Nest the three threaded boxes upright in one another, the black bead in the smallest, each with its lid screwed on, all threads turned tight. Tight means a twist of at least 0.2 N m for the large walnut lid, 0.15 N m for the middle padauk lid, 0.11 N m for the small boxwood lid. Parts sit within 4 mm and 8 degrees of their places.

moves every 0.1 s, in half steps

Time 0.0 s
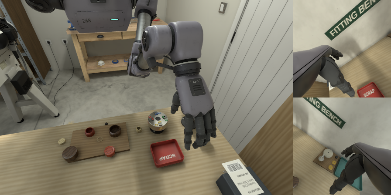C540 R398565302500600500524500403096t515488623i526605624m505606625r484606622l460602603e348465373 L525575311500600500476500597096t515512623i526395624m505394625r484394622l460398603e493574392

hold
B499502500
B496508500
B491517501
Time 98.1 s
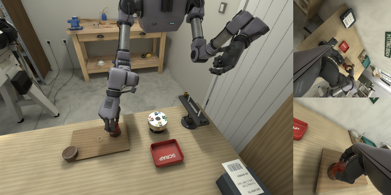C540 R466630355498600499476499403035t515521624i523571625m505573625r488543555l472541550e465609455 L569561380404500473489408538050t515486624i523421625m505421626r489460566l473462559e586590462

R500506500
R500514500
R500520500
R500522500
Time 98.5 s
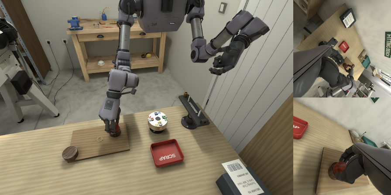C540 R466632355498600499476499403035t515521624i523571625m505573625r488543555l472541550e465610456 L569561380404500473489408538050t515486624i523421625m505421626r489460566l473462559e586590462

R500516500
R500508500
hold
hold
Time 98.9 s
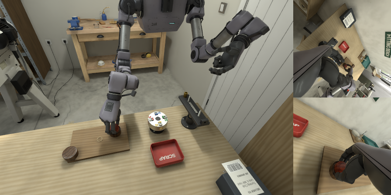C540 R466634355498600499476499403035t515521624i523571625m505573625r488543555l472541550e465610457 L569561380404500473489408538050t515486624i523421625m505421626r489460566l473462559e586590462

Rt501511498i500496499m499494498
Rt500501500i500500501m500500501
Rt500499500i500501500m500501500
hold
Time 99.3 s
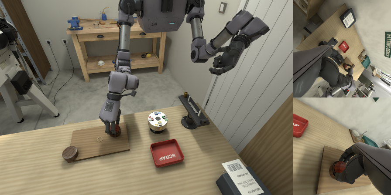C540 R466634355498600499476499403039t515519625i523572625m505574625r488543555l472541550e465610457 L569561380404500473489408538050t515486624i523421625m505421626r489460566l473462559e586590462

Rt500500499i500501500m500501500
Rt500499500i500502500m500502500
Rt500496500i501506500m500506500
Rt500491500i501509500m500510500r500498505l500499504
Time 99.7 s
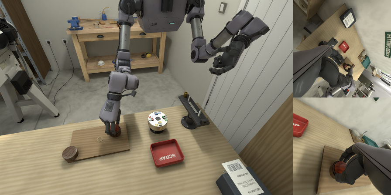C540 R466635355498600499476499403045t515516624i523576625m505578625r488543556l472541551e465610457 L569561380404500473489408538050t515486624i523421625m505421626r489460566l473462559e586590462

Rt500490500i501511500m500510500r500499505l501497505
Rt500490500i501512500m500510500r500499505l501498506
Ri501507500m500505500r500499505l500499505
Rr500499505l500500504
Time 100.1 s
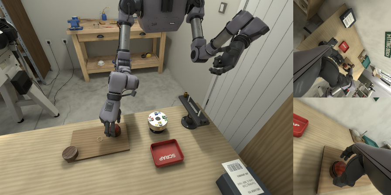C540 R466635355498600499476499403068t515506624i524588625m505589625r489541563l473538558e465610457 L569561380404500473489408538050t515486624i523421625m505421626r489460566l473462559e586590462

Rr500499504
hold
R500488500
R500466500
